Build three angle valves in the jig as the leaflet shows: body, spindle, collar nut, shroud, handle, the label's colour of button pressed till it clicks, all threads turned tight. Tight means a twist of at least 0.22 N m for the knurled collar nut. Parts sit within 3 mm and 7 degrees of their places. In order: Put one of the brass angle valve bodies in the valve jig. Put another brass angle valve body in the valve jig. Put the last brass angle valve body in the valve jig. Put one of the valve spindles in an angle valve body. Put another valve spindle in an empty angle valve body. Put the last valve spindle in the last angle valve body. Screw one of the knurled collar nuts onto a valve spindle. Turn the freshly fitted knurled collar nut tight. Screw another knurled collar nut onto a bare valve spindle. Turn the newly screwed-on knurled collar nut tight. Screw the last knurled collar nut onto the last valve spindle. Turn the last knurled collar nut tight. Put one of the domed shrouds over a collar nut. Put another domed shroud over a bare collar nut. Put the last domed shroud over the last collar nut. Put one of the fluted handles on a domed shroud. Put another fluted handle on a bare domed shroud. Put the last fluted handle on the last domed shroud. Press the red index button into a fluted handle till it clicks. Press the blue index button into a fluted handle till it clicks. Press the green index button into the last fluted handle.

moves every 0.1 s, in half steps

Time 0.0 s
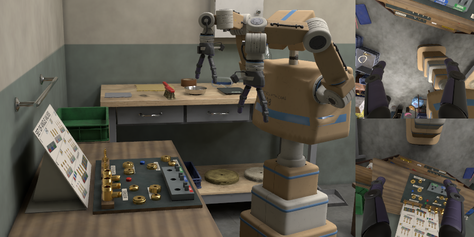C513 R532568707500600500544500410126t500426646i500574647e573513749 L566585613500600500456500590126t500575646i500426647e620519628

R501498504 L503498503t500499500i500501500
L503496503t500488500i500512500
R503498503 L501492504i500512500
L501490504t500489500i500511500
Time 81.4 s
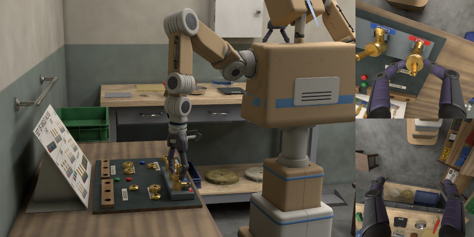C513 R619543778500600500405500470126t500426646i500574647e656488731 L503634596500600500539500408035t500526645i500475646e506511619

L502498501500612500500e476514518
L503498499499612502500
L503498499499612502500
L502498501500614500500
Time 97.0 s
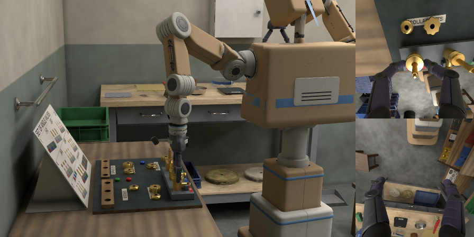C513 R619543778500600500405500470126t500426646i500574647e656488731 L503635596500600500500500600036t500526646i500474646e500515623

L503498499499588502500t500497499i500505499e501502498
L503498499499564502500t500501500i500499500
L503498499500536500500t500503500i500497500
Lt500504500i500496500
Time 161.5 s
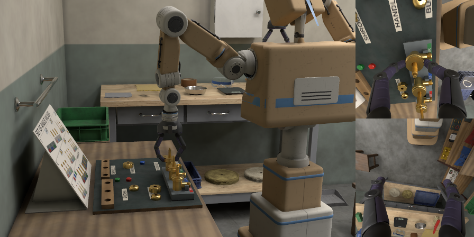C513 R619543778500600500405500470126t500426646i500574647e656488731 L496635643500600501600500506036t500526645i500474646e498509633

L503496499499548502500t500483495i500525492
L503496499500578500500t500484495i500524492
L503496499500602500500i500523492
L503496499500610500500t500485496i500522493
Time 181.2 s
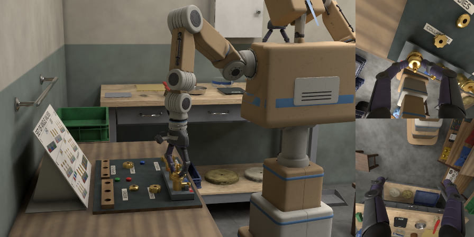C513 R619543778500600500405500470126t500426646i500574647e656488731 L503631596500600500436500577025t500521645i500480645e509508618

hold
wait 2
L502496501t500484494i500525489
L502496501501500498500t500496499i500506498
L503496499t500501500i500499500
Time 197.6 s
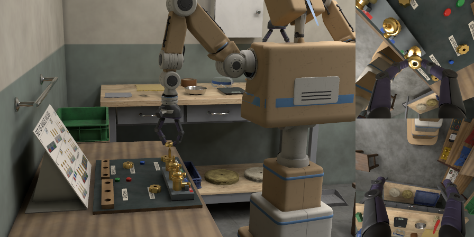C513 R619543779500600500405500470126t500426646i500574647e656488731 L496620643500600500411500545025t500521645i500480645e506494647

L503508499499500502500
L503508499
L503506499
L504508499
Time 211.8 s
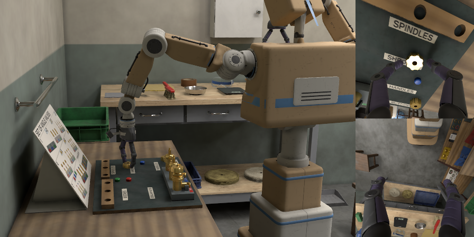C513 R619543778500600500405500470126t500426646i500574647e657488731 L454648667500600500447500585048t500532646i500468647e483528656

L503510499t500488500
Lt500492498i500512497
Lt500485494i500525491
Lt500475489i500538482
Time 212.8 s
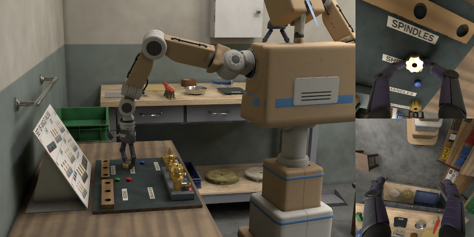C513 R619543779500600500405500470126t500426646i500574647e657488731 L454649667500600500447500585034t500525645i500475646e482530656

L521450481
L537436463
L553434445
L565436434
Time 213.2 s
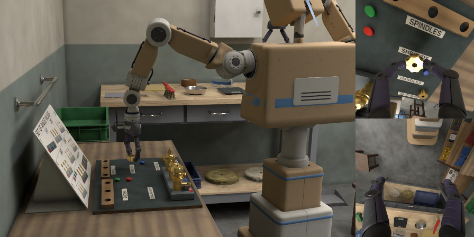C513 R619543779500600500405500470126t500426646i500574647e657488731 L461638660499600500447499585034t500525645i500475646e488516654

L567444433
L568450429
L569454427
L571456428e533458487
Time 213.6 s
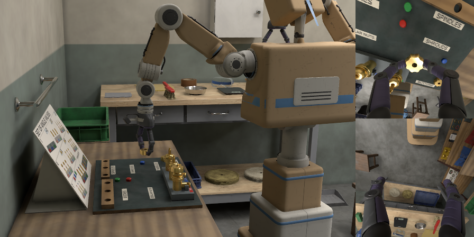C513 R619543778500600500405500470126t500426646i500574647e656488731 L474628646499600500447499585034t500525645i500475646e496504649

L573456427
L574460425
L573466427
L568474429
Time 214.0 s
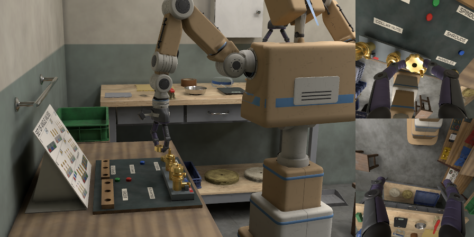C513 R619543778500600500405500470126t500426646i500574647e657487731 L489620631499600500447499585034t500525645i500475646e504496645

L564480436e516492482
L549492452e496506499
L530500470e482514509
L516504484e481516509
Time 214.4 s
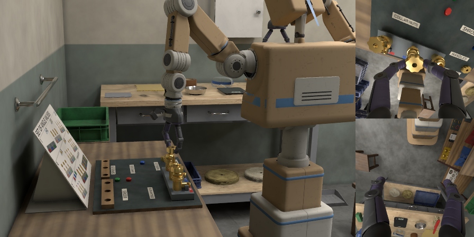C513 R619543778500600500405500470126t500426646i500574647e656488731 L499618620499600501447499585034t500525645i500475646e505496643

L507504492e483514507
hold
hold
hold
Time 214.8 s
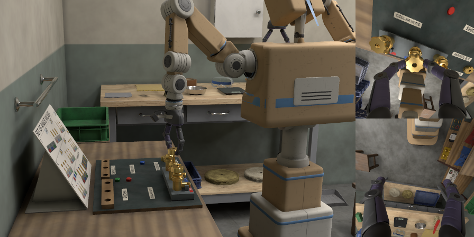C513 R619543778500600500405500470126t500426646i500574647e656488731 L500619619500600500448500585034t500525645i500475646e503498644

hold
L503498499
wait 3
L503500499500496500500
L502504501500490500500
L500506500500490500500
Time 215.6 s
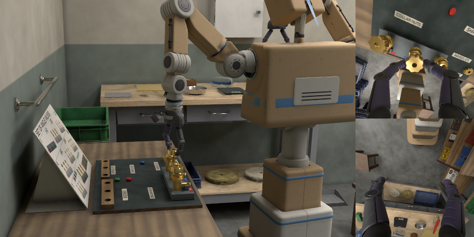C513 R619543778500600500405500470126t500426646i500574647e656488731 L500620620500600500445500583034t500525645i500475646e502499643

L501508498
L503508499
L504508499
L503508499
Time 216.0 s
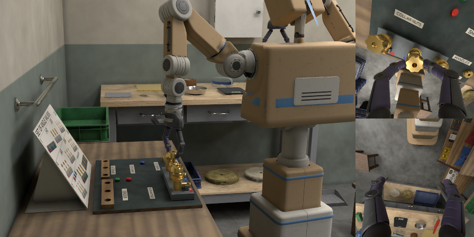C513 R619543778500600500405500470126t500426646i500574647e656488731 L500622620500600500443500582034t500525645i500475646e501500642

L503508499
L503508499
L503508499
L503508499
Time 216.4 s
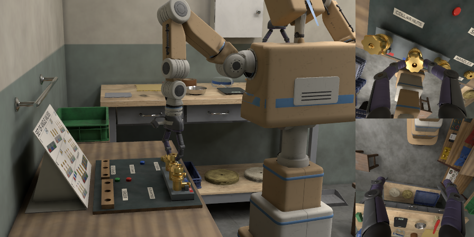C513 R619543778500600500405500470126t500426646i500574647e656488731 L500625620500600500443500582034t500525645i500475646e500502641

L503508499
L503508499
L503508499
L503504499
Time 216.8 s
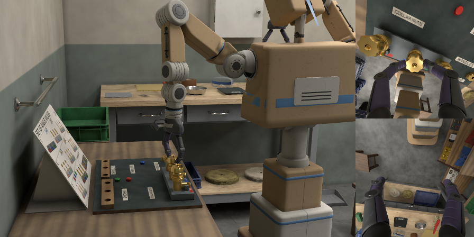C513 R619543778500600500405500470126t500426646i500574647e656488731 L499627620500600500443500582034t500525645i500475646e498504640

L503500499
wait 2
Lt500486496i500522493
L503496499t500501500i500501500
Lt500502500i500498500
Lt500504500i500496500
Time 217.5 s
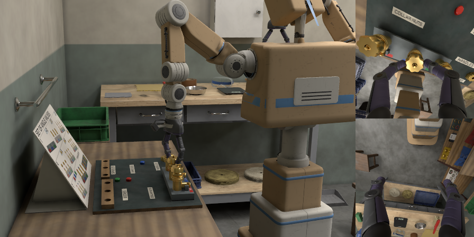C513 R619543778500600500405500470126t500426646i500574647e656488731 L499627620500600500443500582039t500528646i500472647e498504640

Lt500506500i500494500
Lt500506500i500494500
Li500496500
L503494499t500503500i500497500
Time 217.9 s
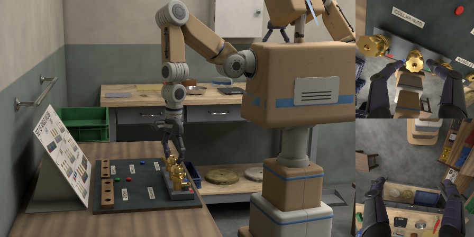C513 R619543778500600500405500470126t500426646i500574647e656488731 L499627620500600500443500582051t500534646i500467646e498505640

L502474501
L500454508i500499500
L491446537
L479456567500502500500
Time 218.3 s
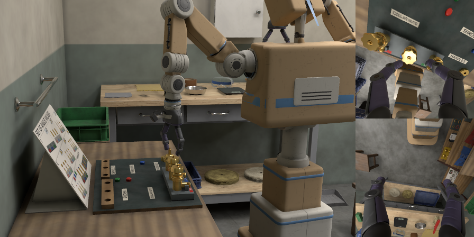C513 R619543778500600500405500470126t500426646i500574647e656488731 L498619625500600500443500582053t500535646i500466646e502498645

L472470588
L472486596500502500500
L476500597
L479508600502502501500e502498528
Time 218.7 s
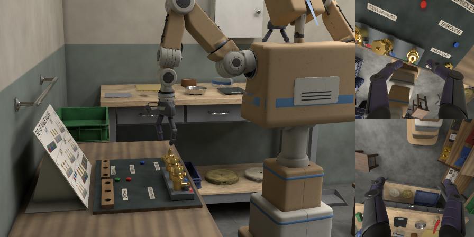C513 R618543779500600500405500470126t500426646i500574647e656488731 L492617646500600499444501583053t500535646i500466646e505493660

L485514600e496504507
L492520600502502501500e484514497
L496530599e468530494
L499538596502504501500e455546490
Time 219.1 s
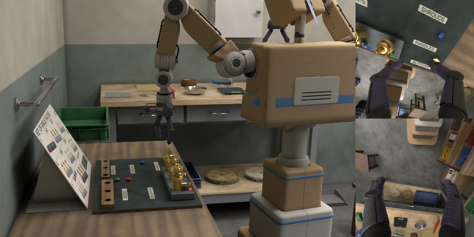C513 R619543779500600500405500470126t500426646i500574647e657488731 L490623667500600499445501584053t500535646i500466646e502496660

L504548594e446562506
L506556588
L508558574
L510558562502502501500
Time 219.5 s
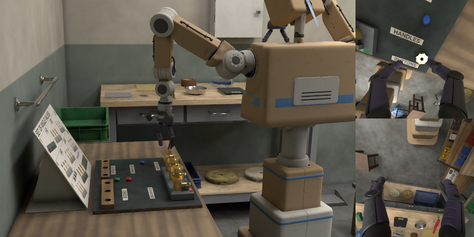C513 R619543779500600500405500470126t500426646i500574647e657488731 L491636684500600499446501584053t500535646i500466646e491510666

L508544540
L505528523
L505514512
L503506505
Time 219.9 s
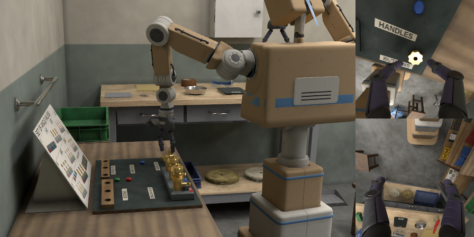C513 R619543778500600500405500470126t500426646i500574647e657487731 L491642689500600500447500585053t500535646i500466646e487518671

L502502501
hold
hold
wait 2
L503508499499502502500
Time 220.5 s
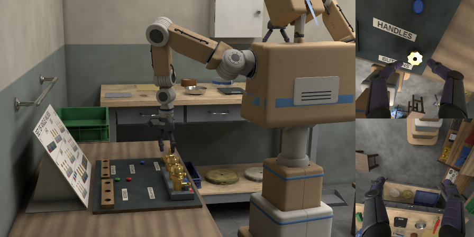C513 R619543779500600500405500470126t500426646i500574647e657487731 L491642689500600500447500585053t500535646i500466646e487519671

L503518499
L503524499
L501524498t500495500i500506500
L501518498t500489500i500512500
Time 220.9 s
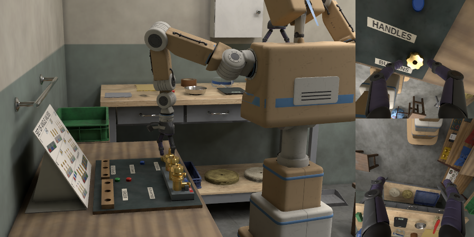C513 R619543779500600500405500470126t500426646i500574647e657487731 L491647689500600500448500585051t500534646i500467646e485524672

L503512499t500489500
Lt500497500i500506499
Lt500489497i500517495
Lt500479492i500531487
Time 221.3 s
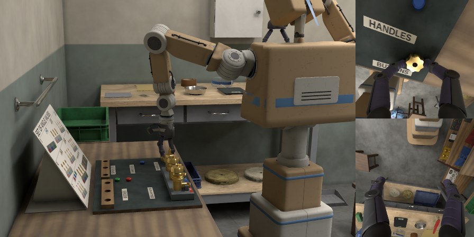C513 R619543779500600500405500470126t500426646i500574647e657487731 L491649689500600500448500585037t500527646i500474646e485526672

Lt500473489i500538482
hold
Lt500472489i500539481
hold
Lt500473489
L503492499
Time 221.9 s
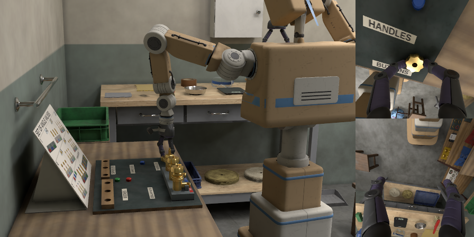C513 R619543779500600500405500470126t500426646i500574647e657487731 L491649689500600500448500585034t500526645i500475646e484526672

L500472494
L495450484e516452484
L489432463e525434468
L482422444e533424454
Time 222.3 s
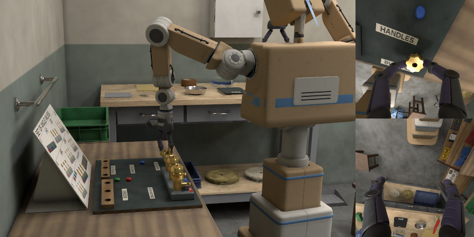C513 R619543779500600500405500470126t500426646i500574647e657487731 L489641685499600500448500585034t500526645i500475646e488516668

L482424429e540426447
L485430422e545432451
L495438417e545444449
L503442411e547452431
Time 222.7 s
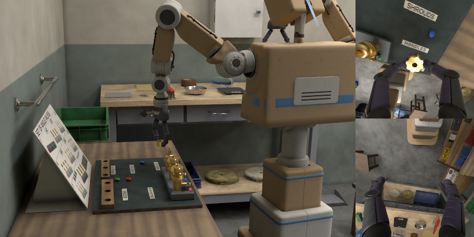C513 R619543778500600500405500470126t500426646i500574647e657488731 L486626670499600501448499585034t500526645i500475646e497501656

L516452409e546462433
L529460408e548468446
L537474415
L539486428
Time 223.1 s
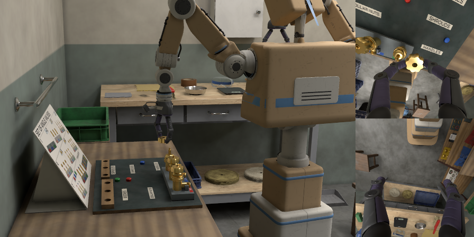C513 R619543778500600500405500470126t500426646i500574647e656488731 L491618651499600501448499585034t500526645i500475646e507494643

L531496447
L520502469
L512504483
L507502490
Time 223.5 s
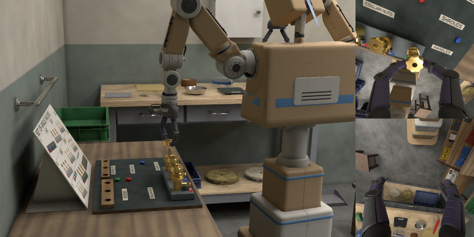C513 R619543778500600500405500470126t500426646i500574647e656488731 L495619644499600500448499585034t500526645i500475646e510494638

L506500494499500497500
hold
hold
hold
hold
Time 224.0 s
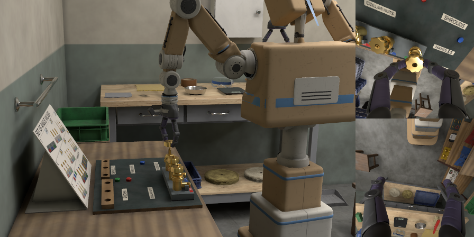C513 R619543778500600500405500470126t500426646i500574647e656488731 L496619643500600500448501585034t500526645i500475646e509494638

L503498499
L503504499499504502500
L503508499
L503508499502502501500
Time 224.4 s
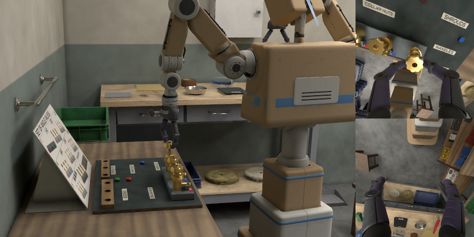C513 R619543779500600500405500470126t500426646i500574647e656488731 L496621643500600499449500586034t500526645i500475646e508495638

L503506499
L503508499
L503508499
L503508499
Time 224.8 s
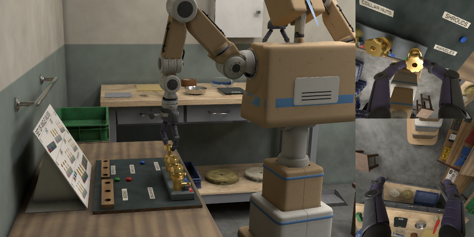C513 R619543778500600500405500470126t500426646i500574647e656488731 L496623643500600500449500586034t500526645i500475646e506497637

L503508499
L503508499
L503508499
L503508499
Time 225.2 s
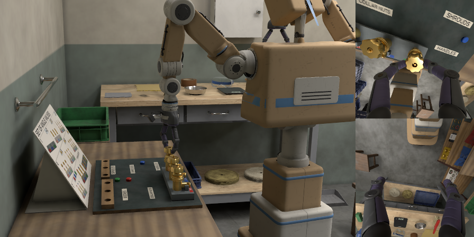C513 R619543778500600500405500470126t500426646i500574647e656488731 L496625643500600500449500586034t500526645i500475646e504499636

L503508499
L503508499
L503506499
hold
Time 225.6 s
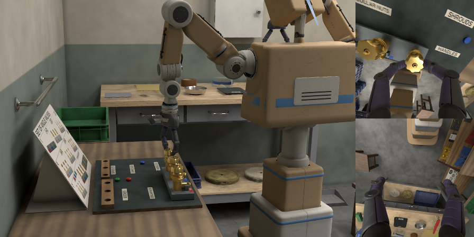C513 R619543779500600500405500470126t500426646i500574647e656488731 L496627643500600500449500586034t500526645i500475646e503501636

hold
L503496499t500479493i500531488
Lt500493498i500511497
Lt500501500i500499500
L503496499t500503500i500497500
Lt500504500i500496500
Lt500506500i500493500
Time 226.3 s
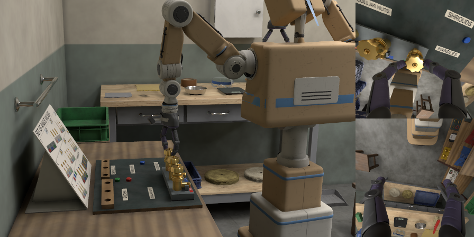C513 R619543778500600500405500470126t500426646i500574647e656488731 L496627643500600500449500586041t500529645i500472646e503501636

hold
Li500497500
Lt500501501
Lt500506502i500494502
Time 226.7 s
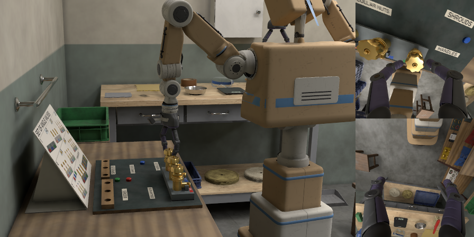C513 R619543778500600500405500470126t500426646i500574647e656488731 L496627643500600500449500586051t500534646i500467646e503501636

Lt500516504i500481504
Lt500528502i500470502
Lt500532499i500468499
Li500477496
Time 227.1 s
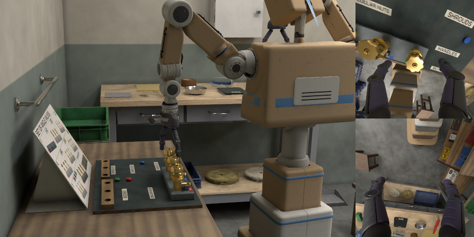C513 R619543778500600500405500470126t500426646i500574647e656488731 L496627643500600500449500586116t500567648i500434649e503501636

Lt500512497
Lt500506498i500495498
hold
Lt500501500
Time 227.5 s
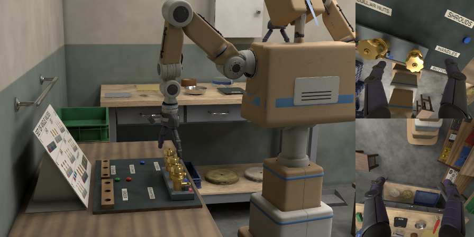C513 R619543778500600500405500470126t500426646i500574647e656488731 L496627643500600500449500586126t500576646i500427646e503501636

L503496499t500494500i500507500
L503486499t500487500i500513500
L503474499t500488500i500512500
L499466497t500490500i500511500
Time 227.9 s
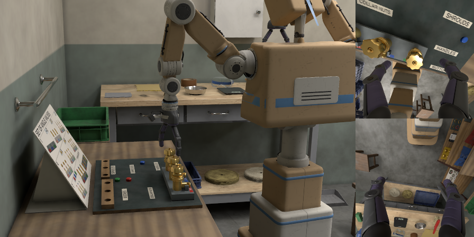C513 R619543778500600500405500470126t500426646i500574647e656488731 L496624643500600500449500586107t500562646i500439647e505499637

L491468495t500493500i500512500
L476476490t500495500i500512500
L463484484t500495500i500512500
L453496481t500494499i500512494
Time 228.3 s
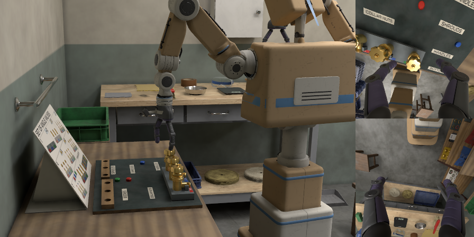C513 R619543778500600500405500470126t500426646i500574647e656488731 L489620641500600500449500586085t500555646i500454647e508495637

L450508480t500492500i500512490
L450518480t500491500i500513485
L450524480t500491497i500511489
L453528481t500492494i500510494
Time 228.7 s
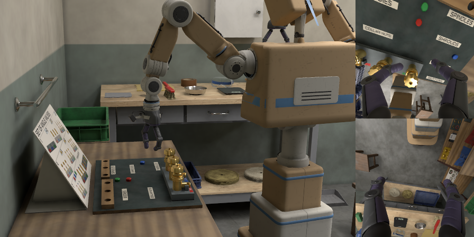C513 R619543778500600500405500470126t500426646i500574647e656488731 L478625637501600500449500586057t500543644i500470632e503501636

L457532482497500501500t500492491i500508498
L459534485t500488487
L461538486t500489490
L463540484t500492494
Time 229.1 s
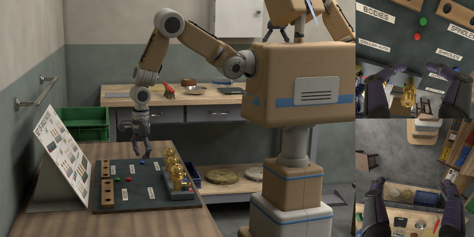C513 R619543779500600500405500470126t500426646i500574647e657488731 L469633634501600499449501586037t500530631i500476631e496510636

L465540485t500495498
L468538488t500495499
L470536489t500503503i500506498
L476530490t500498500i500500499
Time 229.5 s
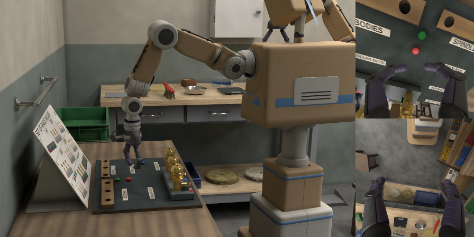C513 R619543778500600500405500470126t500426646i500574647e657488731 L462642631501600499450501586032t500528632i500479630e491520635

L483524493i500499500
L490516493
L494510494
L495508496
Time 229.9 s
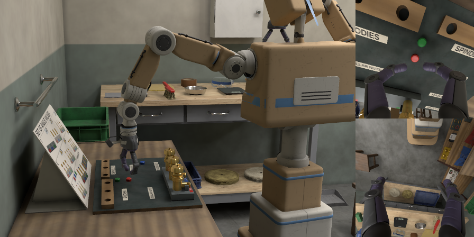C513 R619543779500600500405500470126t500426646i500574647e657487731 L459646630500600499450501586031t500524630i500477630e488525635

L497504497
L499502497
hold
hold
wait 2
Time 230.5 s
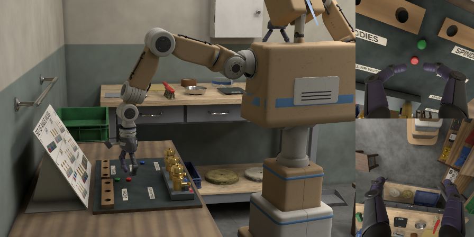C513 R619543779500600500405500470126t500426646i500574647e657488731 L458647630500600499449501586031t500524630i500477630e488526635

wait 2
L503506499502500501500
L503516499
L503522499
L503522499t500495500i500505500
